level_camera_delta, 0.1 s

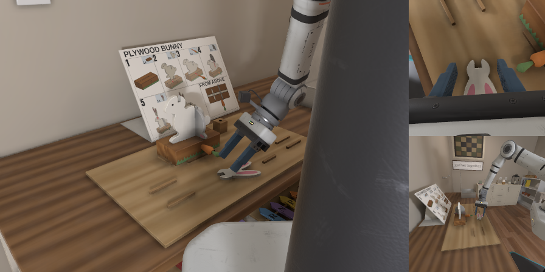R 69 417 701, -63 74 -24, -36 0 93, 60. Camera 473, 0 45 89, 100 -1 0

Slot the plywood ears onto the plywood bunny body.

R499503500500500500500
